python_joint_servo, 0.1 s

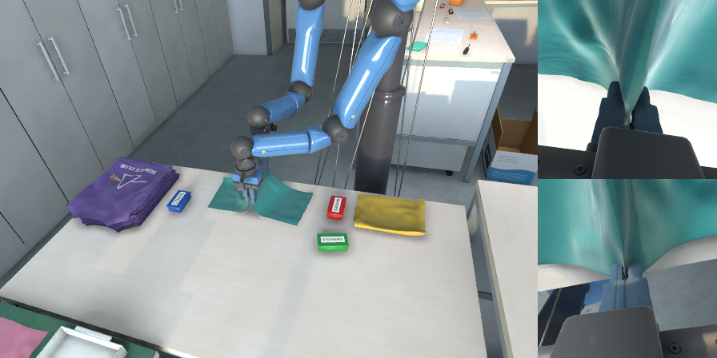R joints -34 12 94 0 -106 -11, 437 22 899, 0 0 -100, 71 -71 0, 4. L joints -11 19 79 0 -98 -124, 539 122 866, 0 0 -100, -71 71 0, 13. Torso joints 752. Base. Camera 823 1029 1713, -29 -72 -63, -90 43 -8
right.servo_j([-0.590, 0.215, 1.636, -0.003, -1.851, -0.198])
right.gripper.move(0.004)
left.servo_j([-0.200, 0.323, 1.380, 0.002, -1.707, -2.157])
left.gripper.move(0.013)
torso.move(0.752)
base.move(0.000, 0.000, 0.000)

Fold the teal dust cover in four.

right.servo_j([-0.591, 0.212, 1.621, -0.004, -1.833, -0.197])
right.gripper.move(0.000)
left.servo_j([-0.200, 0.322, 1.363, 0.002, -1.689, -2.157])
left.gripper.move(0.007)
torso.move(0.778)
